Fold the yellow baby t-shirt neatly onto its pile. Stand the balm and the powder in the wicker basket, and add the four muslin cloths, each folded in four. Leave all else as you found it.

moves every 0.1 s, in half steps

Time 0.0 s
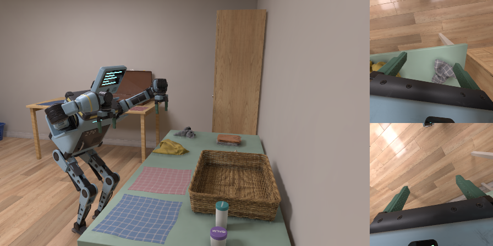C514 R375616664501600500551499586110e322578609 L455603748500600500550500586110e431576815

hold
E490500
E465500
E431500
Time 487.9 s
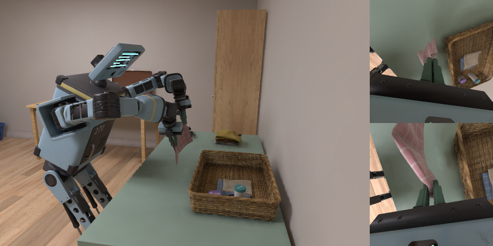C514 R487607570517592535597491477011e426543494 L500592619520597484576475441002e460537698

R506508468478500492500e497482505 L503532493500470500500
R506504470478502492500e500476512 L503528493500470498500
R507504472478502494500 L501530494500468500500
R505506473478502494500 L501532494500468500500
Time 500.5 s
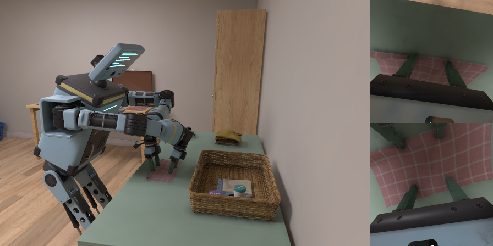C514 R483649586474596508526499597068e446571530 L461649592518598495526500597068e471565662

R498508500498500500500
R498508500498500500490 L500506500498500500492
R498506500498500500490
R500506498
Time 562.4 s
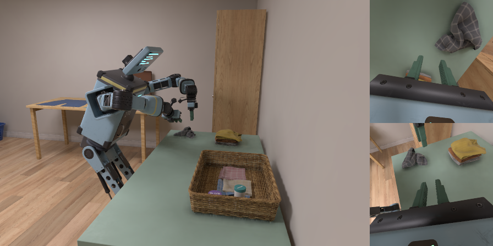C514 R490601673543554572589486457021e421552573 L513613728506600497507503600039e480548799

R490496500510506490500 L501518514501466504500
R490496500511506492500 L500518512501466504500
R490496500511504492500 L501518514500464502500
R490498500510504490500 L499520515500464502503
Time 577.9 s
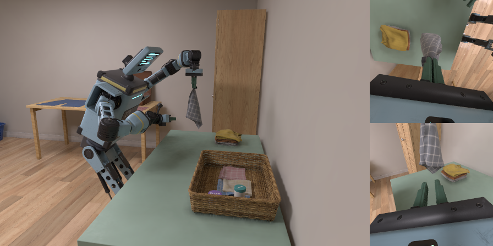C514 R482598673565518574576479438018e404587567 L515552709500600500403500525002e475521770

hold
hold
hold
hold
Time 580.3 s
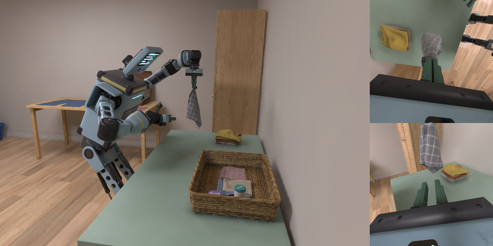C514 R482598673565518574576479438018e404587567 L515552709500600500403500525002e475521770

hold
hold
hold
hold
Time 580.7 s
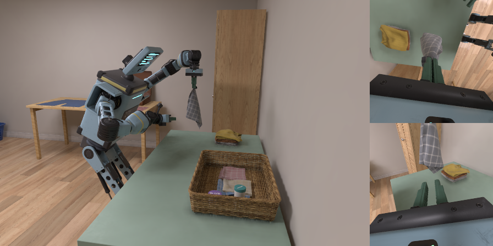C514 R482598673565518574576479438018e404587567 L515552709500600500403500525002e475521770

hold
hold
hold
hold
hold
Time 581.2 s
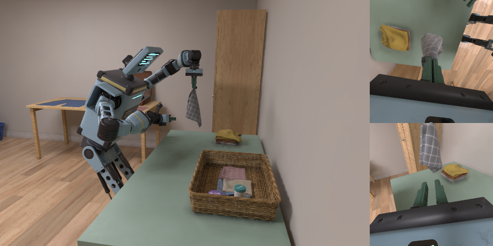C514 R482598673565518574576479438018e404587567 L515552709500600500403500525002e475521770

hold
hold
hold
hold
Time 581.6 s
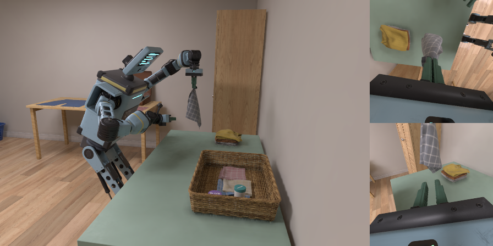C514 R482598673565518574576479438018e404587567 L515552709500600500403500525002e475521770

hold
hold
hold
hold
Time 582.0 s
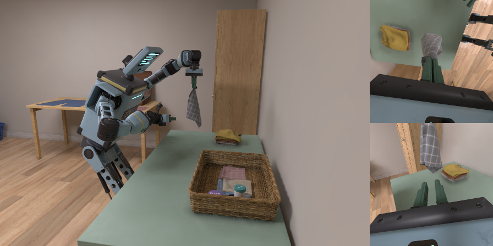C514 R482598673565518574576479438018e404587567 L515552709500600500403500525002e475521770

hold
hold
hold
hold
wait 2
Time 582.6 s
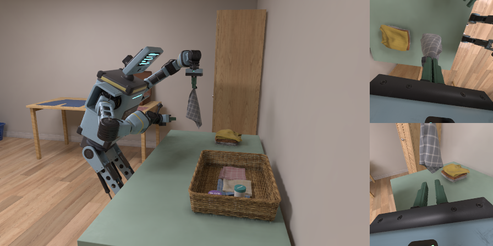C514 R482598673565518574576479438018e404587567 L515552709500600500403500525002e475521770

L500500498492498502500
L500500498483498505500
L500500500479498506500
L500502500479498506500
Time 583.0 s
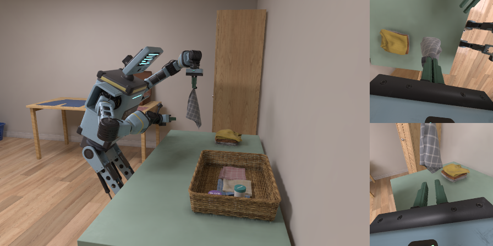C514 R482598673565518574576479438018e404587567 L515552709497599490403500524002e475523774

L497502496478498504500e503510534
L499500496478498504500
L500498498478498504500
L500500498479498506500
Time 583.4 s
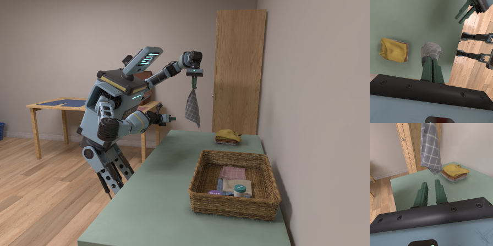C514 R482598673565518574576479438018e404587567 L514552708495596474403501522002e476525781

L500500498479498506500
L500500500479498506500
L498500498478500504500
L500500498478500504500
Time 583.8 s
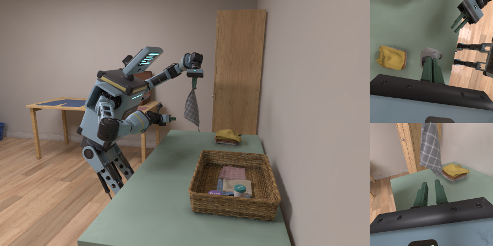C514 R482598673565518574576479438018e404587567 L514552708491591459402500521002e477530788

L500498498479498506500
L500498500479498506500
L500500498478498504500
L500500498478498504500e496518531
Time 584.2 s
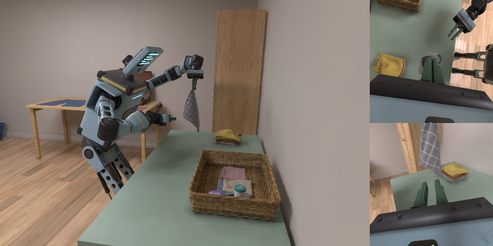C514 R482598673565518574576479438018e404587567 L514552708489583446402500520002e478535794

L498498498479498506500
L500496500479498506500
hold
hold
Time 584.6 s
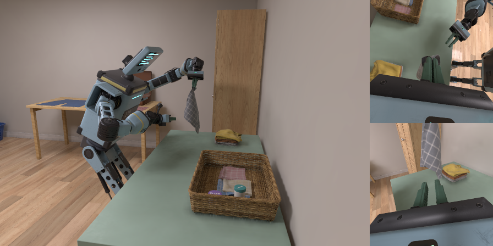C514 R482598673565518574576479438018e404587567 L514551708487575435402499519002e477539799

hold
hold
hold
hold
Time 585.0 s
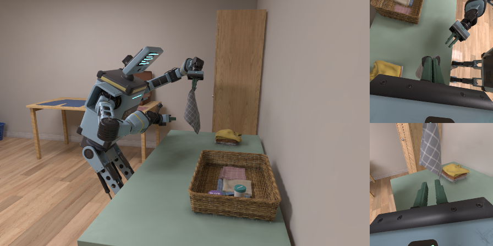C514 R482598673565518574576479438018e404587567 L514551707487575435402499519002e477539799

hold
hold
hold
hold
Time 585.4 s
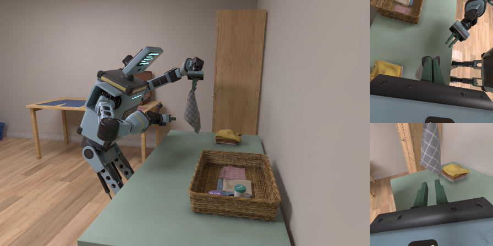C514 R482598673565518574576479438018e404587567 L514551708487575435402499519002e477539799

hold
hold
hold
hold
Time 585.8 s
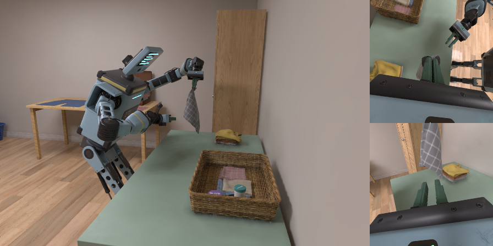C514 R482598673565518574576479438018e404587567 L514551708487575435402499519002e477539799

hold
hold
hold
hold
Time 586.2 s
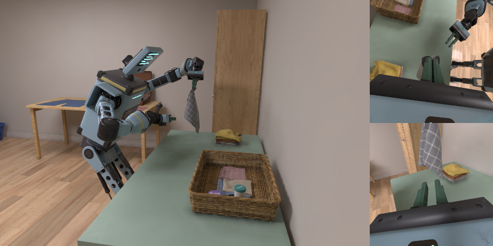C514 R482598673565518574576479438018e404587567 L514551708487575435402499519002e477539799

hold
hold
hold
hold
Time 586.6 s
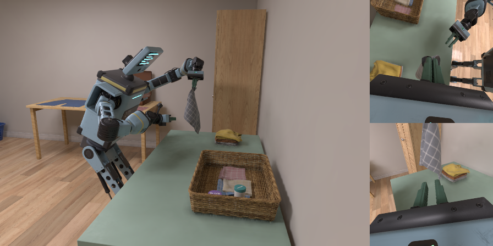C514 R482598673565518574576479438018e404587567 L514551708487575435402499519002e477539799

hold
hold
hold
hold
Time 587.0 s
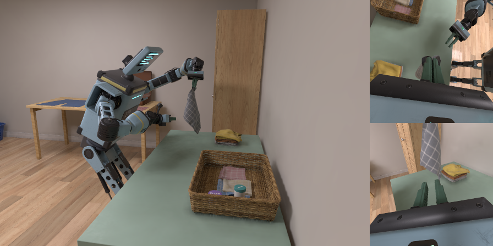C514 R482598673565518574576479438018e404587567 L514551708487575435402499519002e477539799

hold
hold
hold
hold
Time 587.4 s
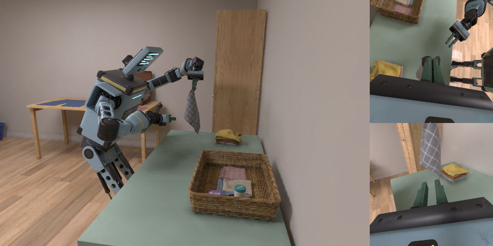C514 R482598673565518574576479438018e404587567 L514551708487575435402499519002e477539799

hold
hold
hold
hold
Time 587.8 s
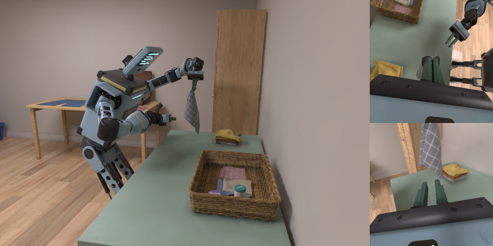C514 R482598673565518574576479438018e404587567 L514551708487575435402499519002e477539799

hold
hold
hold
hold
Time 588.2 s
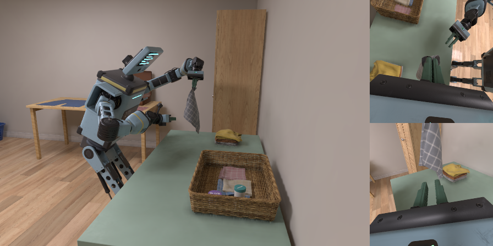C514 R482598673565518574576479438018e404587567 L514551708487575435402499519002e477539799

hold
R507504503508492500503 L500492500496502501500
R516506507516486499506 L500486500492506502500
R522508506518484498500 L500484500490508502500
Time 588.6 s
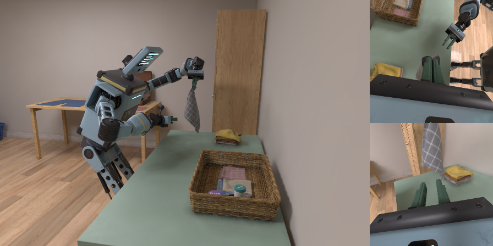C514 R484599674560512579580483442024e405588568 L514549708484572433402499522002e477539799

R520508508518484498500 L500484498490508502500
R520506506520484498500 L500482500493506504500
R520508506520484498505e530492508 L500482500493506504500
R521506504518484498500 L500482498492506502500
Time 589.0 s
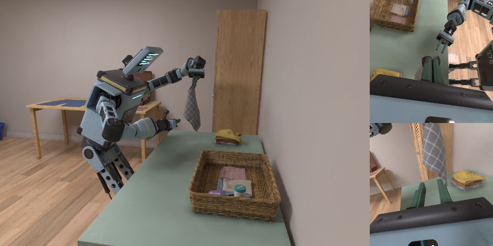C514 R488600675550499587586490450029e410588569 L514546708480568429404499527002e478540798

R523504504518484496503 L500484500492508502500
R519508504518484498500 L500482500493508504500
R519508504518484498500 L500484500493506504500
R519506504518484498500 L500484498491506504500
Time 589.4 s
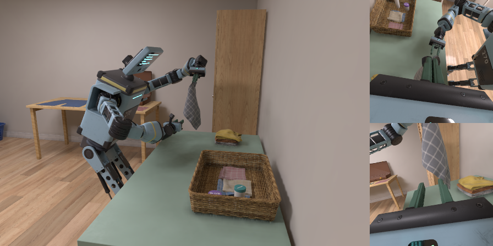C514 R493602676539486591592494460032e418587573 L514542707475563427405499532002e479541796

R519508504518484498505 L500482500490508502500
R519508504518484498500 L500482500492508502500
R519508504518484498503 L500482500493506504500
R519506502520484498500 L500484500493506504500
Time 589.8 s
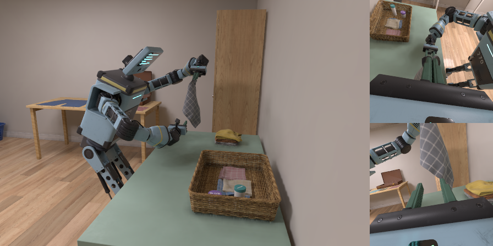C514 R497603677527473593596498471040e426590578 L514538707469558424407499537002e480542795

R519506502520484498503 L498484500492508502500
R519508504518484498500 L500482500492508502500
R519508504518484498500 L500482500493506504500e506512489
R521506502518484498500 L500482500491506504500e509512486
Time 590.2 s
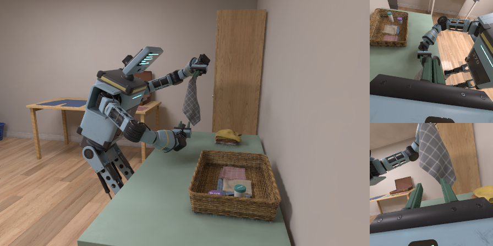C514 R501605678515460591599500483043e433594586 L514534708465553423409500542002e481543792

R519506502518484498500e539510543 L500484500492506502500e507512486
R511504502e528502529 L500490502494504501500
R504498501504498499503 L500496500498502500500
hold
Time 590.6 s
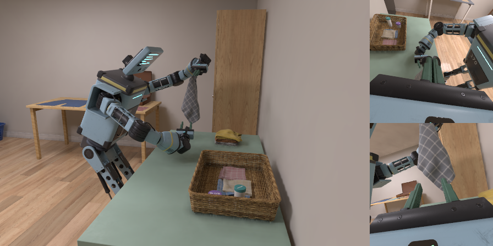C514 R503605678510454588599500489046e439595592 L514533708462550422410501544002e482544791

hold
hold
hold
hold
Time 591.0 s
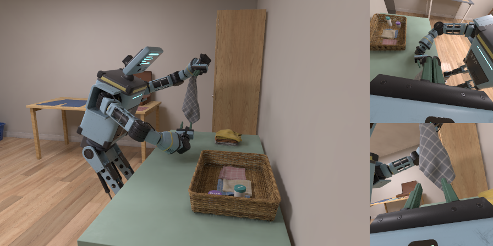C514 R503605678510454588599500489046e439596592 L514533708462550422410501544002e482544790

L498500500
hold
L498498502
hold
